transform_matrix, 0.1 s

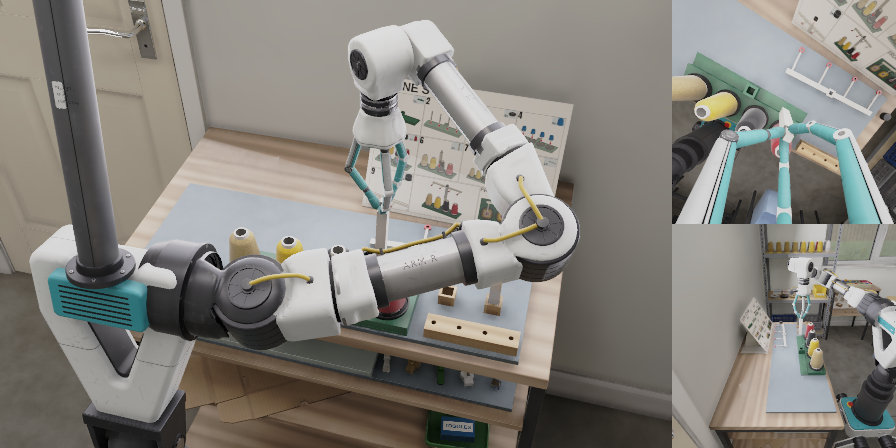R 437 -297 217, 0 -1 -100, -4 -100 1, 6, tips 0 -5 199, 12 7 199, -8 5 199. Base. Camera -555 -522 1103, 70 22 -68, 26 -96 -4
matrix: 0.999 -0.041 0.003 0.437 -0.041 -0.999 -0.010 -0.297 0.003 0.009 -1.000 0.217; gripper: 0.006; thumb: 0.000 -0.005 0.199; index: 0.012 0.007 0.199; middle: -0.008 0.005 0.199
base: 0.000 0.000 0.000

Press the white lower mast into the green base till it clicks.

matrix: 0.999 -0.033 0.002 0.440 -0.033 -0.999 -0.009 -0.226 0.002 0.009 -1.000 0.205; gripper: 0.003; thumb: 0.000 0.008 0.194; index: -0.005 -0.002 0.192; middle: 0.010 -0.006 0.192
